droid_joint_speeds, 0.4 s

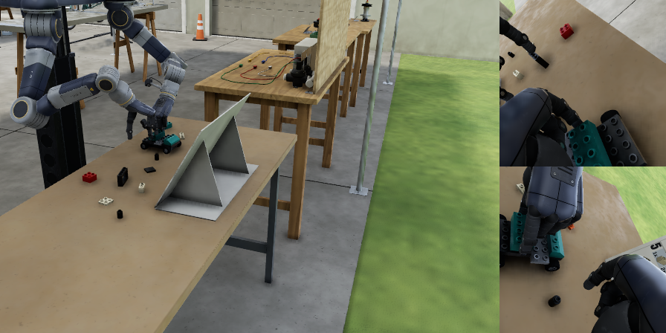R joints 65 34 -70 104 57 -83 -37, 439 -172 111, 0 0 -100, 55 84 0, 55, tips 15 -1 124, 15 94 125, 6 43 74, -10 40 66, -22 39 59. L joints 34 46 -87 91 68 -62 -38, 394 -24 57, -1 -1 -100, -2 100 -1, 39, tips 14 -10 124, 15 -82 125, 6 -45 62, -11 -43 56, -22 -42 51. Torso joints 563. Base. Camera 1378 -1465 684, -35 85 -40, 92 40 4

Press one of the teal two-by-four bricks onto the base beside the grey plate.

[0.00, 0.00, 0.00, 0.00, 0.00, 0.00, 0.00, 0.42, 0.000, 0.000, 0.000, 0.000, 0.000, 0.000, 0.000, 0.000, 0.000, 0.000, 0.000, 0.000, 0.000, 0.000, 0.000, 0.01, -0.02, -0.01, -0.03, -0.01, 0.02, -0.04, 0.76, 0.003, 0.000, 0.000, 0.000, 0.000, 0.000, 0.000, 0.000, 0.000, 0.000, 0.000, 0.000, 0.000, 0.000, 0.000, 0.000, 0.000, 0.000, 0.000]
